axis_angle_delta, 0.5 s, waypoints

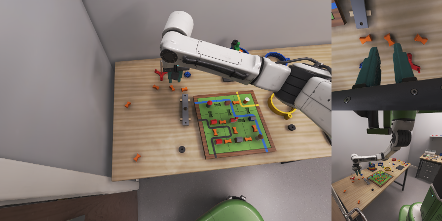R 821 -64 102, 0 0 -100, 41 91 0, 24. Base. Head -30 65. Camera 495 164 646, 37 -21 -91, -50 -87 0

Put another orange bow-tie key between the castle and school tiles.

position: 1.5 -0.2 -5.8; rotation: 0.00 0.01 1.00 21.0
head: -0.1 -0.1
